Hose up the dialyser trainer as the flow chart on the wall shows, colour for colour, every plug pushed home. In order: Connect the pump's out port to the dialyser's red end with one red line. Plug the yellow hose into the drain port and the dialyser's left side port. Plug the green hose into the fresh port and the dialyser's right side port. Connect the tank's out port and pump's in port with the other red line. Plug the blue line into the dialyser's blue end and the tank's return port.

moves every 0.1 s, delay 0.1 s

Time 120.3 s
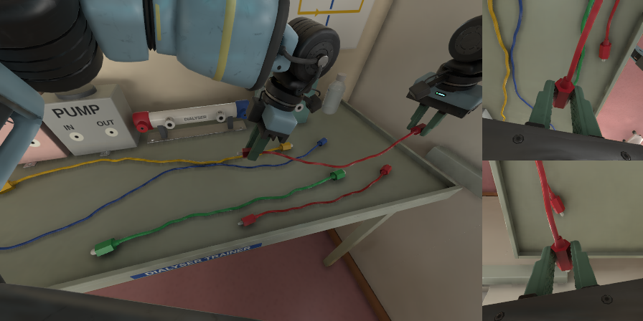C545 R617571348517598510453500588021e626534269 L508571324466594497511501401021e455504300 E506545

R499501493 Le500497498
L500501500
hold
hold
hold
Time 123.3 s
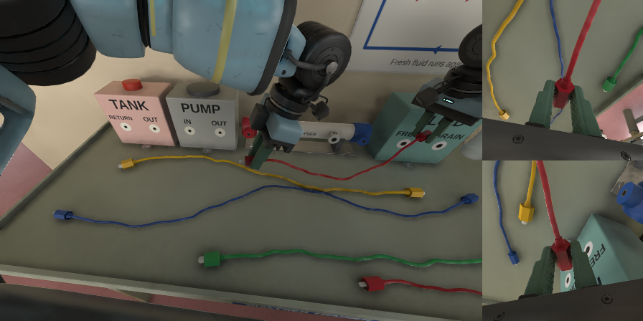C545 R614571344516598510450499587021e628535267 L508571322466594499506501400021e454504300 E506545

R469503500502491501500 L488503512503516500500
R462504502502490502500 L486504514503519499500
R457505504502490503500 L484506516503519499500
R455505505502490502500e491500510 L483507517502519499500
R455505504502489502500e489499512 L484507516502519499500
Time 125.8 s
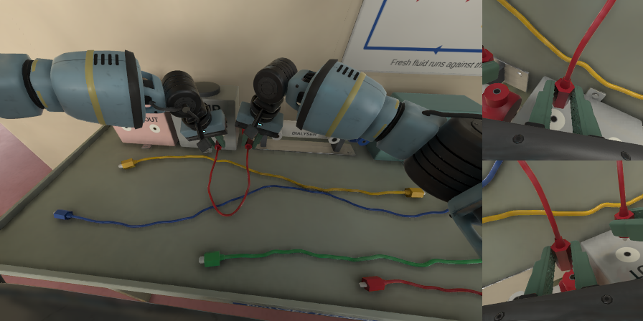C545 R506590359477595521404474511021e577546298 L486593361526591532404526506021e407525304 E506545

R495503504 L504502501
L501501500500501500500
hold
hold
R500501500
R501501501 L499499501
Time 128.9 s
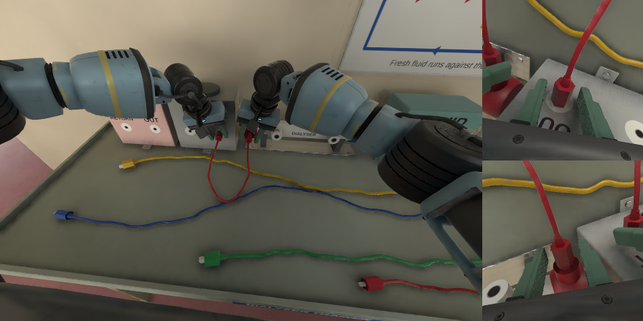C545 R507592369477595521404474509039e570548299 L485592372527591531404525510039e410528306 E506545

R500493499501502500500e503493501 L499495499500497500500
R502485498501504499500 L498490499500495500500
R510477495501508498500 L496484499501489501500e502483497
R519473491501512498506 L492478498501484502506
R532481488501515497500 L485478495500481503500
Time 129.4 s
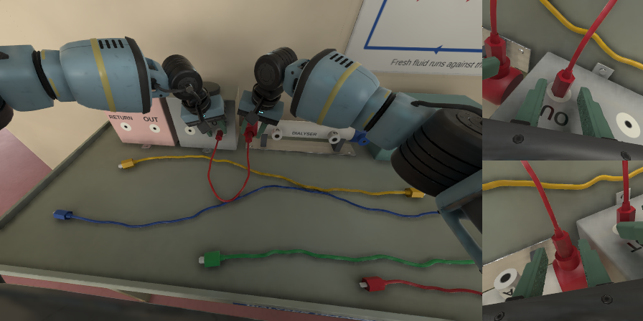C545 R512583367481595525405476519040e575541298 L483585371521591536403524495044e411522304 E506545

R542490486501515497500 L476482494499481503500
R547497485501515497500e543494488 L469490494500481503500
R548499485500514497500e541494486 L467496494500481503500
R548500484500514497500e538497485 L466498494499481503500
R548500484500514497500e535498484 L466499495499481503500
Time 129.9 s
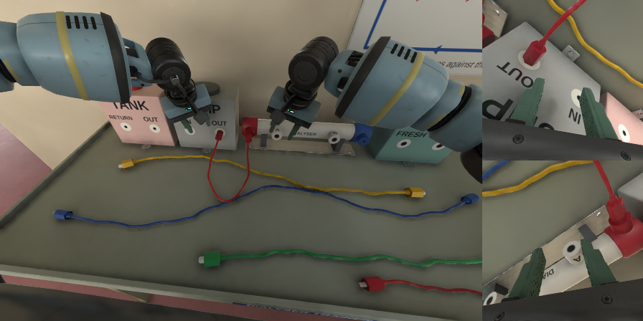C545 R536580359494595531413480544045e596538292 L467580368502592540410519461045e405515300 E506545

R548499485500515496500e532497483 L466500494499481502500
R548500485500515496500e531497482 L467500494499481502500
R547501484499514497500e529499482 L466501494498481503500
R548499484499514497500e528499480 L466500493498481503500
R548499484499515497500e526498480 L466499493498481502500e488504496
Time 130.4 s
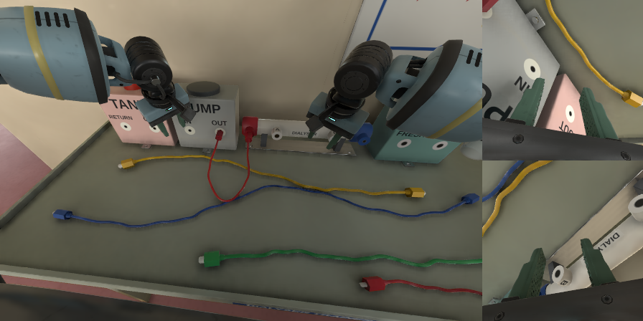C545 R562580350508595530427485566045e613537282 L448580365485592535429515431045e399513296 E506545

R548500483499515496500e525499479 L466500493498480502500e486508496
R547501484499515496500e523500479 L466502492498481502500
R548499484499515497500e522499478 L467499493499481503500
R549500483499515497500e521501478 L467500492498481503500
R548499483499514497500e519500478 L468499493498481502500e488510496
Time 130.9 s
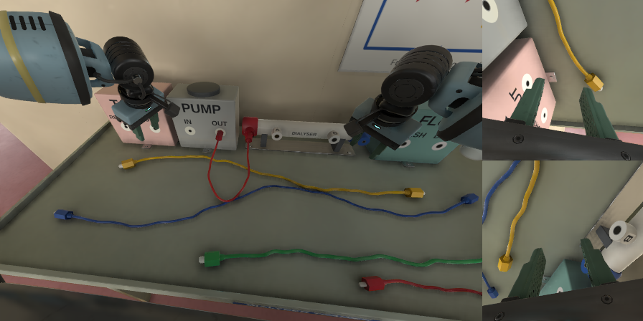C545 R588580341522594525447490584045e626537270 L430579361470592524458510410045e393515293 E506545

R548500483498515497500e517502479 L466501492497480501500
R547498484498515497500e516500478 L467502493498481501500
R547501483498515497500e515501478 L470510492497481502500
R547502483499515497500e514501478 L475516493497481501500
R542513484498515497500 L483524495498481501500
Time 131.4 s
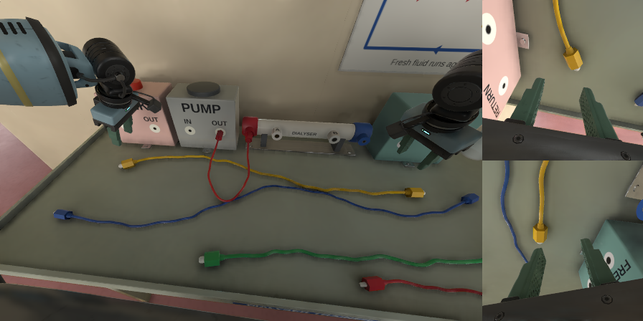C545 R613580332532594515472494596045e634538259 L414583357463593508492505400045e388520291 E506545

R535524486497515497500 L489529496498481501500
R522531491498514497500 L496527497497481501500
R510534495498514497500 L499524497497481501500
R503528498498512498500 L500518498498484500500
R500520499498510498500 L500513499499488500500
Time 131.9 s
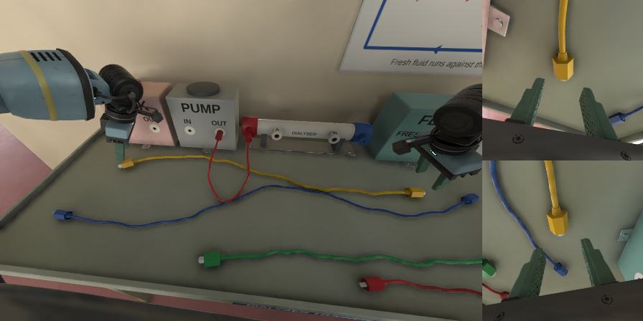C545 R624595327538592501498499600045e635544257 L411597355462592490526501404045e392526296 E506545

R499510499 L500507500500493500500
hold
hold
hold
R499510501500501500500 L499509501
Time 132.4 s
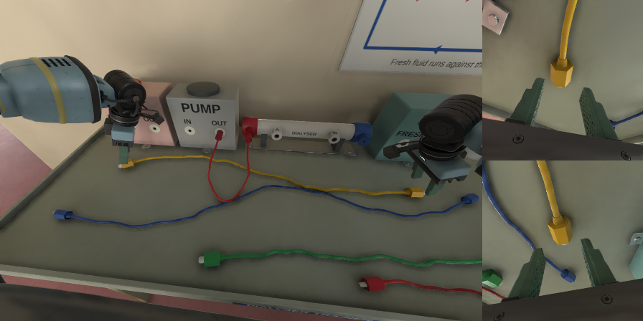C545 R624598327539592499503500600045e635545259 L411598355463592488532500405045e393527297 E506545

R498520501 L498518503499501500500
R498524501500501500500e498505503 L499522503
R499521501 L500519501
R499513500 L500513500e498510500
R500506499 Le497510500
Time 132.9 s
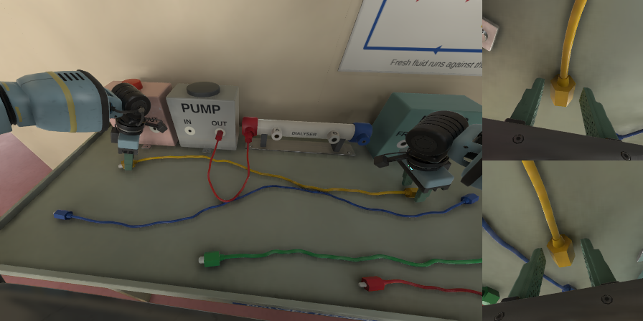C545 R623608328539592498504500600045e634548260 L411608356463592487532500405045e394533299 E506545

R500501500 L499501500
hold
L500500500
R500500500500500501460 L500500500500500500460
R500500500500500501460 L500500500500500500460
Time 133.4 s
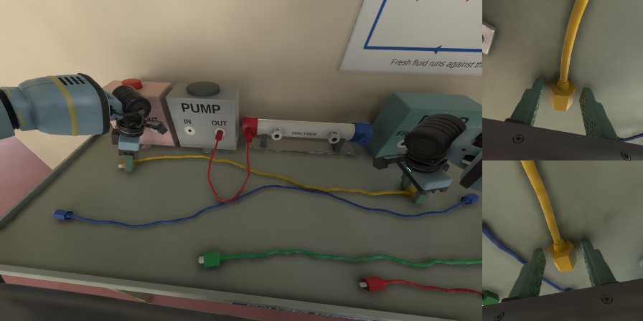C545 R623608328539592498504500600045e634548260 L411608356463592487532500405038e393534299 E506545

R500500500500500500460 L500500500500500500462
R500500500500500500470
hold
hold
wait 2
R501493499 L500493497500502500500
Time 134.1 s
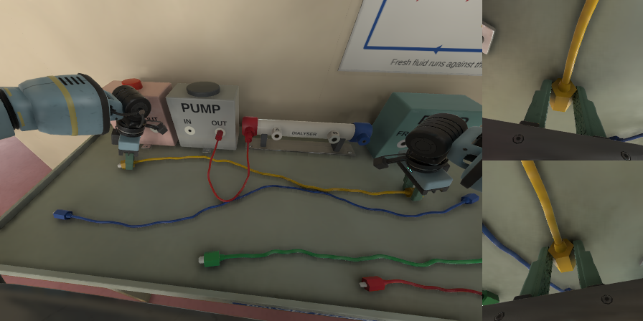C545 R623608328539592498504500600027e634548260 L411608356463592487532500405028e393534299 E506545

R501484498 L499484493500503500500
R502473497500499500500 L498473487500504500500
R503466495500498500500 L498467481500506500500
R504461493500497500500 L498462474500508500500
R506460491500497499500e505485490 L497461467500510500500
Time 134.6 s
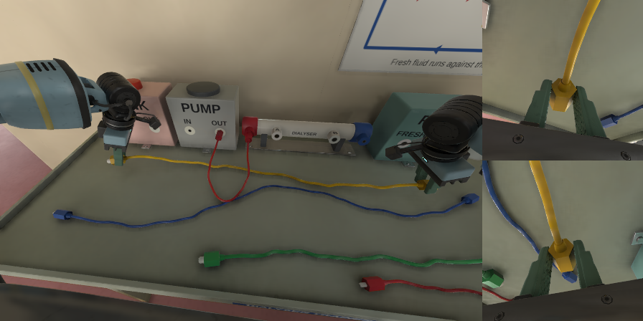C545 R624594325539592500501500600027e636543256 L410594347462592492522500402028e385527291 E506545

R506466488500496500500e506486487 L497467459499513499500
R506475485500496500500 L497476452499514499500
R506484484500495500500 L500485449499515500500
R507490484499495500500 L503491448499517500500
R509494486499494500500 L509494450499518500500e480505472
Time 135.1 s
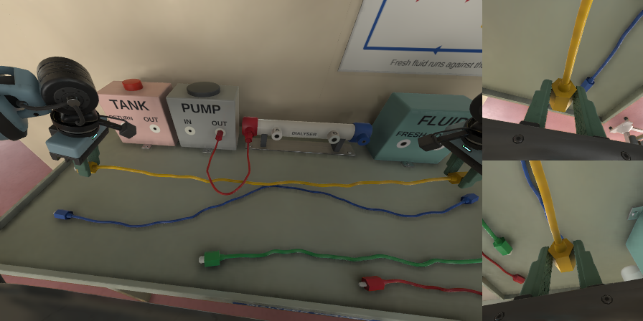C545 R628581318539592503493500600027e640539248 L409582323461592503494501400028e369526273 E506545

R510495488500492500500 L515495455499518500500e487502480
R512496493500490500500 L524493465499518500500e496496493
R513495498500488500500 L532491474499519500500e507488506
R514494504500487500500 L542489486499519500500e519479520
R516493508500486500500 L549488495499518500500e529473529
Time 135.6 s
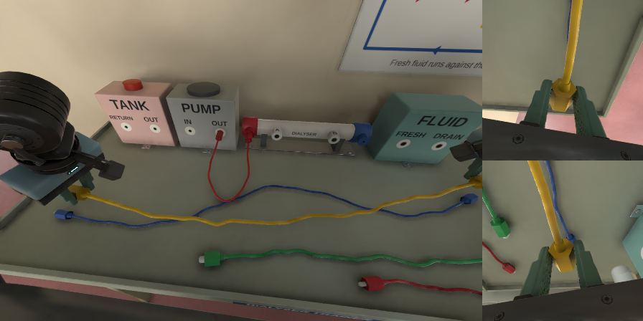C545 R634579315538592510474500596027e643540240 L423577306464592516461500408028e370522272 E506545

R516493512500485500500 L553487504499517500500e537470533
R515494513500485500500 L555487510500516499500e542472532
R513495513500485500500 L555489514500516499500e544477530
R512496513500485500500 L554491515500515499500e544482527
R511498513501485500500 L554493517500515499500e545486525
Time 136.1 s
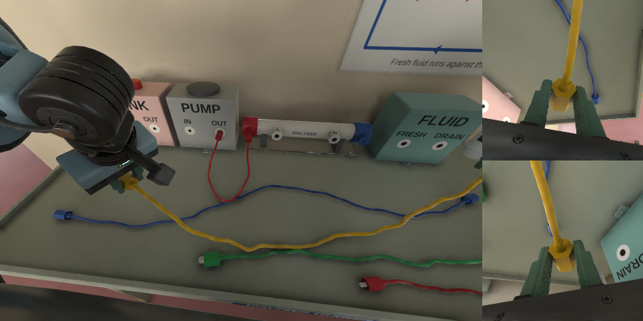C545 R642575321533592520448500585027e643539238 L452571310470592525435500424028e392508288 E506545

R510500512501485500500 L555495518500515499500e546490523
R509503511500485500500 L554499518500516500500e545495521
R508505512500485500500 L554502519500516500500e544499519
R507507512500485500500 L553505520500516499500
R506509511500485500500 L552508521501517499500
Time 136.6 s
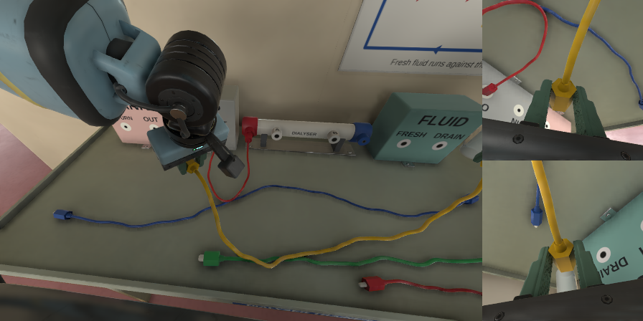C545 R646577328526592529426500567027e643540238 L481571320478592532416499446028e417506300 E506545

R505510511500484500500 L551511523501517499500
R505513512500484500500 L550515524500517500500
R504514513500485500500 L547517527500517500500e536513510
R503515514500485500500 L544519530501517499500
R502515516500485500500 L541521533501516499500
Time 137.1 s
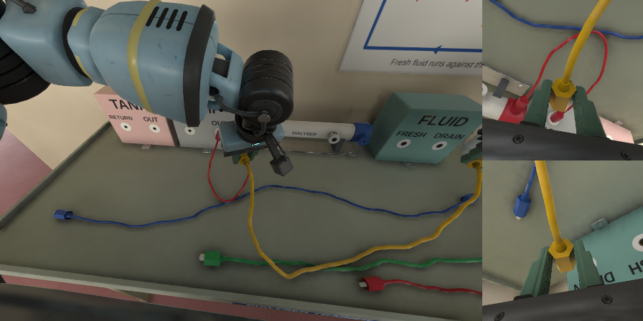C545 R649584335517592535410500543027e643542240 L508579334490592537403499475028e437513306 E506545

R502516518500485500500 L539523535500515499500
R502514520501485500500 L537523537500515499500
R503514519501485500500 L533523538500515499500
R502512517500487500500 L528520534501513500500
R501510515500490500500 L522517529501510500500
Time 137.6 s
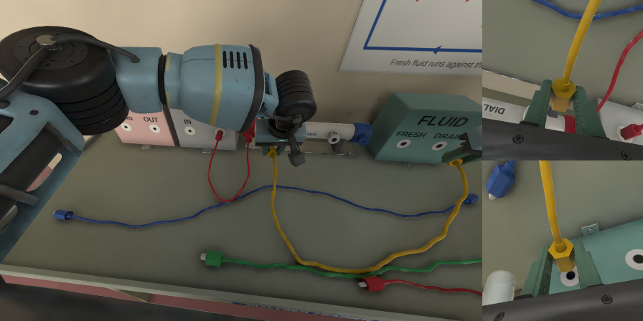C545 R650592345507592539402500518027e640545247 L527591352500593538400500501028e453527309 E506545

R501507511500493500500 L515512522501508500500
R501505507500495500500 L509509515500505500500
R500502503 L504504508
hold
hold
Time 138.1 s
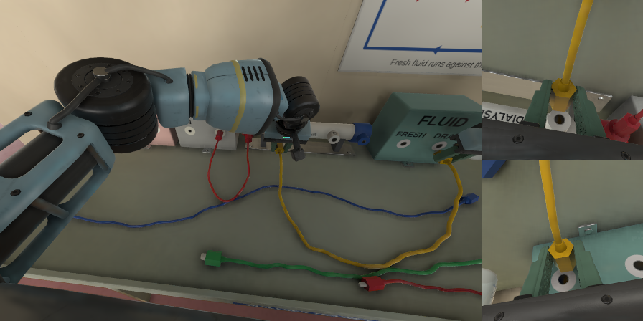C545 R650594348504592539400500510027e639546251 L532595359503592538400500509028e459532309 E506545

R500500500
R501499500 L499499501500501500500
R505495502499499500500e498494503 L497494503501503500500
R508490503 L496490504501504499500
R506492505 L496492505
R503497506 L498497507
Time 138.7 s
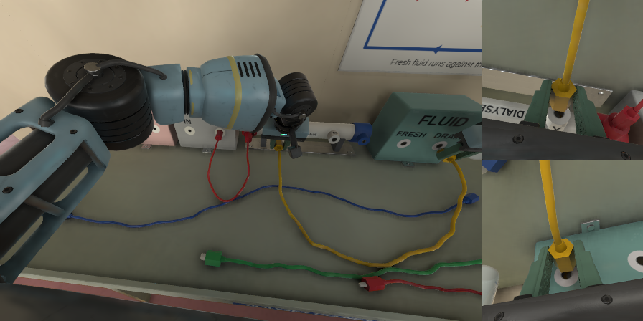C545 R653592349503592538400500509027e638543253 L531592360505592539401500513028e456530309 E506545

R501501507 L501501507
R501502508 L502503507
R501502511502500499500 L501502510502500500500
R501501513503500499500 L501501514503500500500
R502501518504500500500 L501500518503500500500
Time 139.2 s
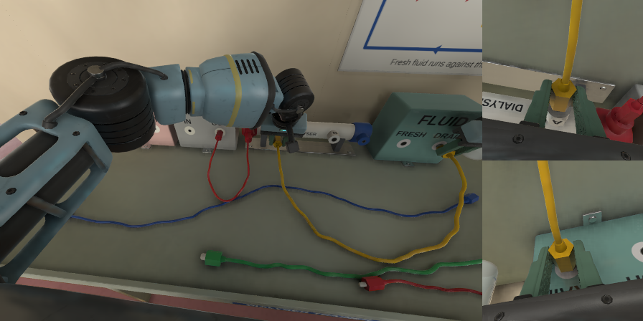C545 R653592353504592539400500509027e636544258 L531592364505592539401500513028e459533310 E506545

R503501521504500500500 L502500522504500499500
R502501519 L502501521
R502501517
R502501516 L502501517
R502501515 L502500515
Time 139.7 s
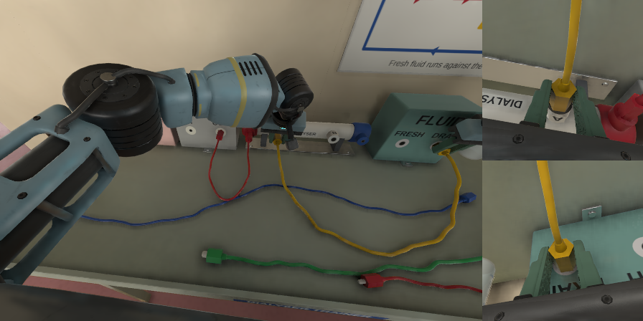C545 R654592356503592539400499509027e634545262 L531592367505591540401500513028e461534311 E506545

R502501509502500499500 L501500508501500500500
R501500502500500499500 L500499502499500500500
R501500501 L500499501
R500500502500500500500 L500500501
hold
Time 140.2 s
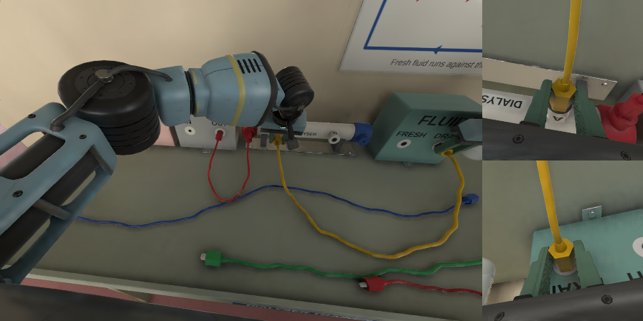C545 R653592354503592539400500509027e635544258 L531592365505592539401500513028e459533309 E506545

hold
R500500503500500500518 L500500501500500500518
hold
L500500501
hold
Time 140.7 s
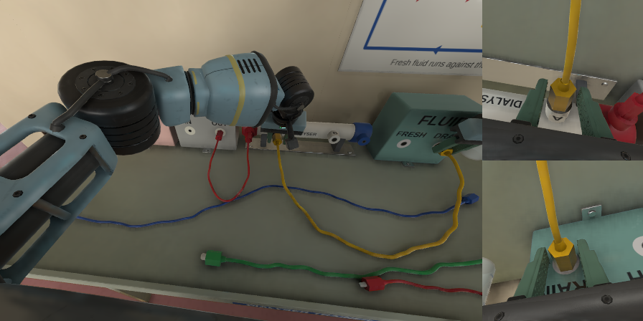C545 R653592355503592539400500509045e635544259 L531592365505592539401500513046e459533309 E506545

R500497499 L500496499500499500500
R501492498500503500500 L500490498500496500500
R501485496500507500500 L498482494499492500500
R500478492500511500500 L494475488498487500500
R499477484500514500500 L488476479497484500500
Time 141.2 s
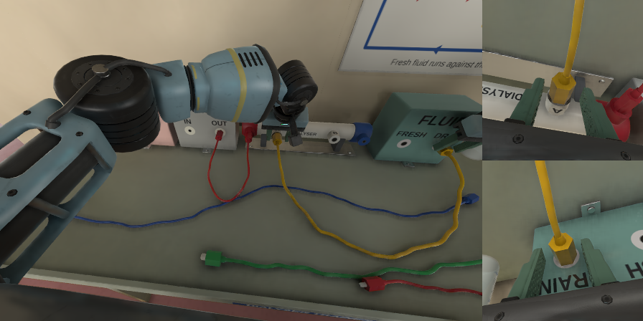C545 R654587354506592538401500516045e636542257 L530586364502592538400500505046e460528308 E506545

R498480474500516500500 L482482469497482500500e484477498
R497487467500516500500e514493470 L479491461498482500500
R497494464500515500500 L478496458498482500500
R496498464500515500500 L477499458497482499500
R496500463499516500500 L477501458497481499500
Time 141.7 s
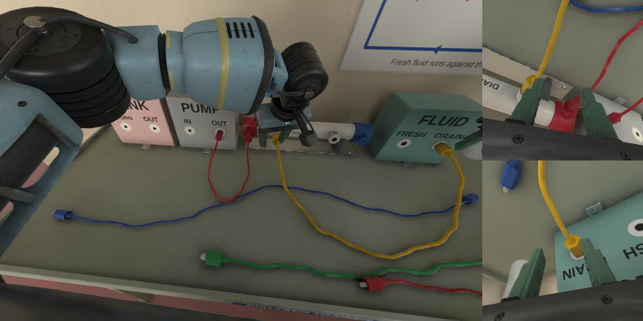C545 R652580338517592536410500543045e642540241 L520580346491594533404500473046e449518308 E506545

R496499464499516500500 L478501458497482499500
R496500463500515500500 L478501458497482500500
R496500463500515501500 L478500458497482499500
R496500462500515501500 L478500457497482499500e484488496
R496500463500515500500 L478500458497482499500e486489496
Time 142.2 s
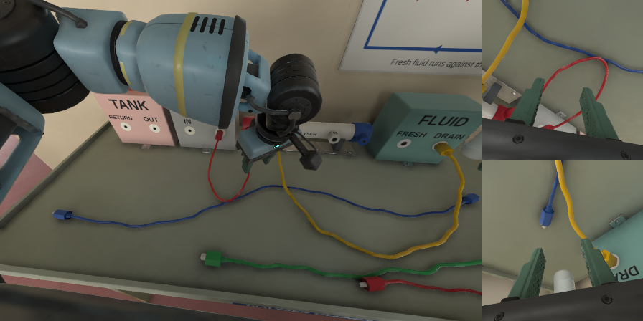C545 R650580318526592529426500567045e646542226 L508580323483595525418501442046e440513306 E506545

R496500463499516500500 L478501458497482499500
R495500463499516500500 L479500458498482498500
R495500463499515500500 L479500457498482498500
R496502463500515500500 L479501458498482499500
R496507464500516501500 L479502458498482499500e488491495
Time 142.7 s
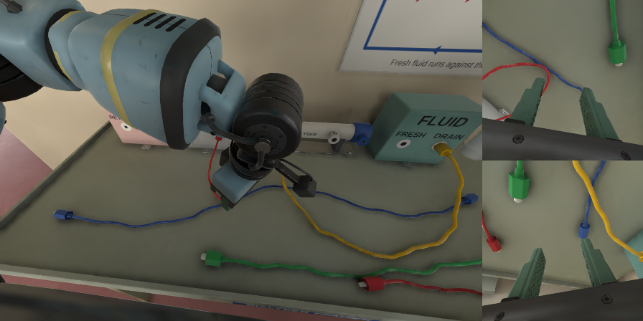C545 R648580298534592520448500585045e647544212 L497580301480597516442501419046e432509305 E506545

R496515469500516501500 L481510462498482498500e491494496
R497525477499515500500 L484522468498482498500
R499530486499515500500 L489531478498482498500
R500530493500515500500 L495534489499482498500
R500525498500514500500 L500531496499483498500
